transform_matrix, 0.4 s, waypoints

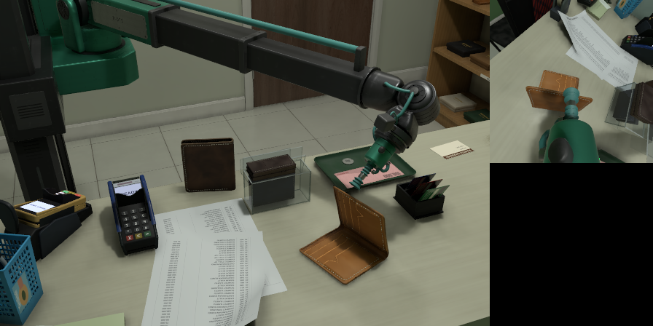R 422 -936 140, -74 -22 -63, -56 72 41, 40. Camera -2 -1644 696, 25 81 -53, 95 -31 -3
matrix: -0.365 -0.563 -0.742 0.422 -0.658 0.719 -0.223 -0.936 0.659 0.407 -0.633 0.140; gripper: 0.040

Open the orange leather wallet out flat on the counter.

matrix: -0.652 -0.604 -0.458 0.408 -0.669 0.743 -0.027 -0.946 0.357 0.289 -0.888 0.136
